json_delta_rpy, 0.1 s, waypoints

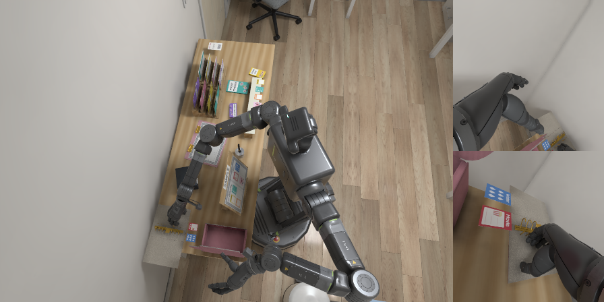R 592 -31 18, 1 1 -100, 84 54 2, 47, tips 12 17 124, 21 79 125, 4 79 125, -12 80 122, -28 82 110. L 463 324 465, 62 -54 -58, -64 -77 2, 96, tips 15 12 123, 21 -106 124, 4 -106 125, -13 -107 122, -28 -104 102. Base. Camera 385 420 1705, -8 -40 -91, -94 33 -6

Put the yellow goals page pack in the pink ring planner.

{"right": {"position": {"x": -6.7, "y": 2.5, "z": -5.8}, "rotation": {"roll": 0.3, "pitch": -0.2, "yaw": 0.0}, "grip": 0.44, "thumb": {"thumb_x": 6.0, "thumb_y": 4.0, "thumb_z": 0.0}, "index": {"index_x": 0.0, "index_y": 0.1, "index_z": 0.2}, "middle": {"middle_x": 0.0, "middle_y": -0.2, "middle_z": -0.2}, "ring": {"ring_x": 0.0, "ring_y": -0.2, "ring_z": 0.0}}, "left": {"position": {"x": 0.4, "y": 0.2, "z": -0.2}, "rotation": {"roll": 0.1, "pitch": -0.1, "yaw": 0.1}}, "base": {"forward": 0.0, "left": -0.2, "turn_left": 0.0}}
